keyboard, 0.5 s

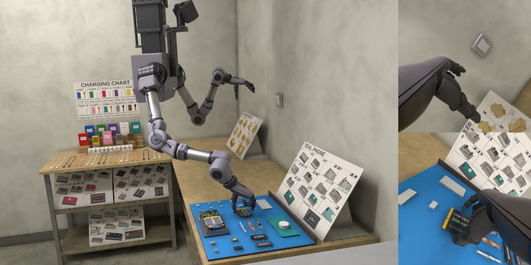R 164 630 1246, 0 100 0, 99 0 12, 43, tips 15 7 125, 24 85 125, 5 43 74, -11 40 66, -27 38 59. L 288 221 2048, 38 91 18, -92 35 18, 96, tips 15 12 123, 26 -105 124, 5 -106 125, -16 -106 122, -40 -102 103. Base. Camera 665, -1 22 98, 100 5 0

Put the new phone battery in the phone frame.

R> f8 x1 index 0 -2 0
